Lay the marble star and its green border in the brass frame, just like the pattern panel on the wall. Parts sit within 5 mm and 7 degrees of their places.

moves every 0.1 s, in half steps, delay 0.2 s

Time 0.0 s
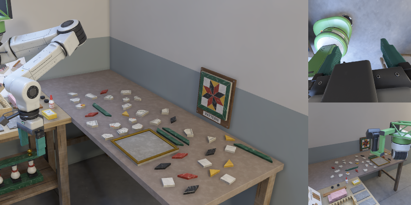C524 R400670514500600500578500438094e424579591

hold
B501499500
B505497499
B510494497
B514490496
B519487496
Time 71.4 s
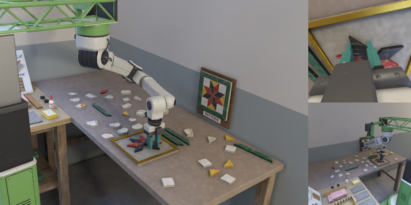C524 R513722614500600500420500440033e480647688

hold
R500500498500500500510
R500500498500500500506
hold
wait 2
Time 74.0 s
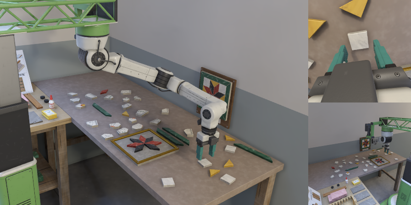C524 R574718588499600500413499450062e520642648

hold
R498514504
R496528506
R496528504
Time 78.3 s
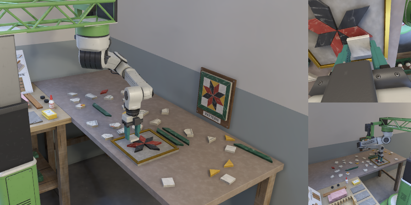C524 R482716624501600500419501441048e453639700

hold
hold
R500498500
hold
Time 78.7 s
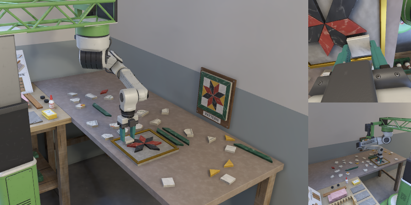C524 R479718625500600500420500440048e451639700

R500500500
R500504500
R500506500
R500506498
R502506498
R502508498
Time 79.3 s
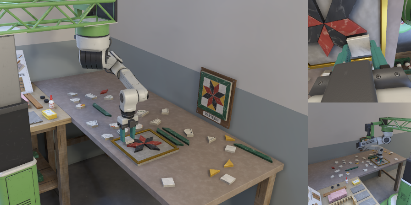C524 R480719625500600500420500440048e451639700

R504506498
R504504498
R502502500
R500502500
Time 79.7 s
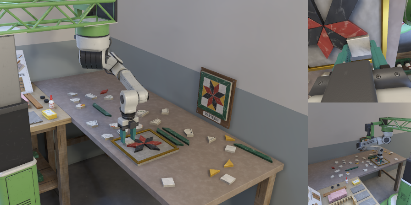C524 R480720624500600500420500440048e452640700

hold
hold
hold
R500498500500498500510
R500498500500498500506
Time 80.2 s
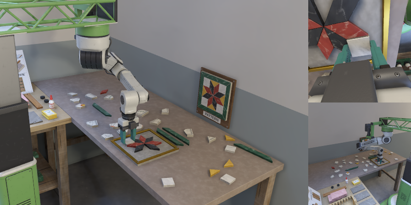C524 R480721624500600500420500440048e452641699

hold
R500500500
hold
hold
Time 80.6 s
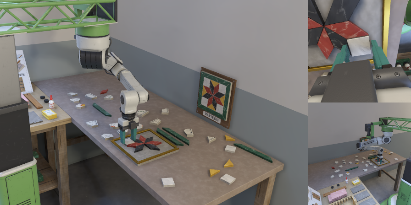C524 R480721624500600500420500440058e451641699

hold
hold
R500488502
R498470506
R496468506e478492505
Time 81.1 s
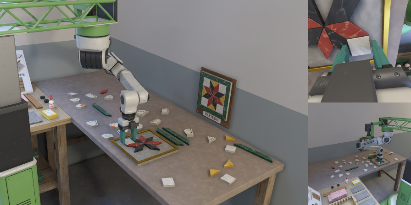C524 R480720625500600500420500440054e451640700

R498482502e448528493
Re431556480
Re425566472
Re428566466
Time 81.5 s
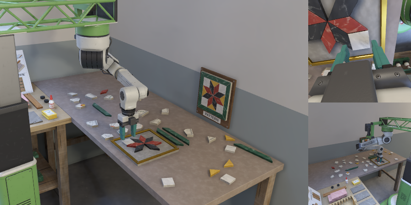C524 R480716625500600499420500440054e446641700

Re432564460
Re436562455
Re441560451
Re443558445
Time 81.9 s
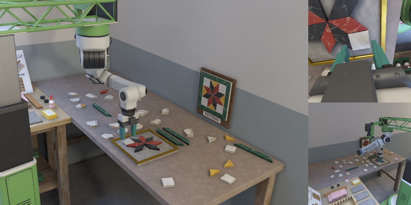C524 R480716625500600499420500440054e431655693

R498498502500500500486e447550445
R485486525e441508475
R471476557e431460508
R460478580e413424521
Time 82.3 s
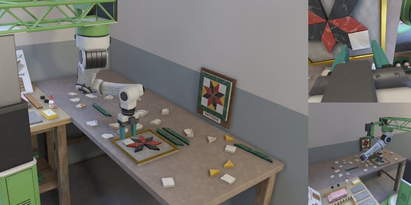C524 R479715627500600499420500440054e415666681

R455486590e401410513
R451494596
R451498598
R451500598500498500500
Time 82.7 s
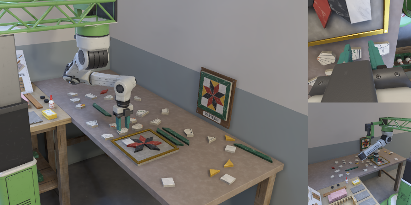C524 R470712646500600499420500440040e396648683

R451500596
R451500596e439438473
R451500596
R451498598
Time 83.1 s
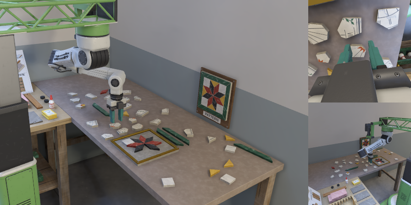C524 R459712666500600499421500439040e380632679

R451498598502498500500
R453500596
R453500596
R451500596
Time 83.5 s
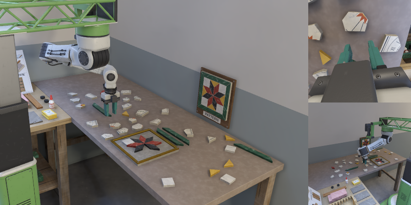C524 R449712687500600500421500438040e373622675

R451500596
R451500596
R451500596
R451504596500498500500
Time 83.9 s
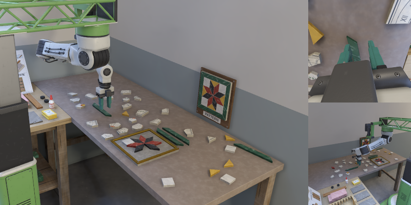C524 R438712708500600500421500439040e371619674

R455510594
R459518584
R464524568e517516515
R475526549
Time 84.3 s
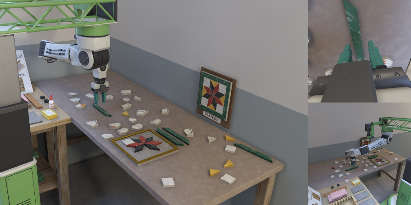C524 R429714727500600499422500438040e373622676

R484524529
R493516514
hold
hold
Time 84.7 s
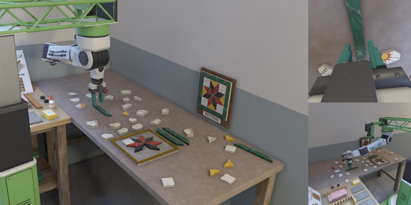C524 R425718734500600499422500438040e376625678

hold
hold
R513506485502502500500
R524512469
R530516460500504500500
